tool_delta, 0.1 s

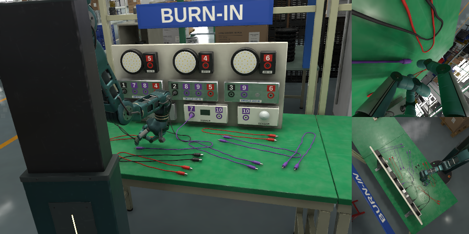R -201 641 1263, -70 71 10, -70 -71 11, 37, tips 0 30 107, 22 13 153, -22 13 152. Base. Camera 676, -3 39 92, 100 7 0

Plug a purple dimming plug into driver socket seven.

R502485510500502498499t500500499i500500500m500500500 B500500500
